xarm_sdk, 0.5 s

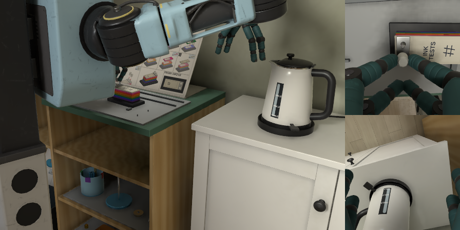R 507 -161 261, 0 0 -100, 0 100 0, 112, tips 19 -66 131, 19 66 131, -19 66 131, -19 -66 131. L 388 325 98, 0 0 -100, 21 -98 0, 9, tips 19 13 131, 19 -12 131, -19 -5 131, -19 7 131. Base. Camera -339 -850 463, 62 71 -35, 76 -65 2
right.set_servo_cartesian([507.3, -160.5, 260.5, -179.9, -0.1, 180.0])
right.set_gripper_position(850)
right.move_thumb(18.6, -65.8, 131.2)
right.move_index(18.6, 65.7, 131.2)
right.move_middle(-18.6, 65.7, 131.2)
right.move_ring(-18.6, -65.7, 131.2)
left.set_servo_cartesian([388.0, 325.5, 98.4, -180.0, -0.1, 11.9])
left.set_gripper_position(68)
left.move_thumb(18.5, 12.9, 130.8)
left.move_index(18.6, -12.2, 130.6)
left.move_middle(-18.6, -4.9, 130.7)
left.move_ring(-18.6, 7.4, 130.9)
base.move(0.0, 0.0, 0.0)

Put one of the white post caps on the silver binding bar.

right.set_servo_cartesian([507.6, -160.5, 260.4, -180.0, -0.2, 180.0])
left.set_servo_cartesian([399.6, 327.2, 92.9, -180.0, -0.1, 11.9])
left.set_gripper_position(0)
left.move_thumb(18.5, 9.7, 129.2)
left.move_index(18.6, -5.5, 128.1)
left.move_middle(-18.6, 1.0, 127.6)
left.move_ring(-18.6, 1.3, 128.5)
base.move(-0.1, 0.1, 0.0)
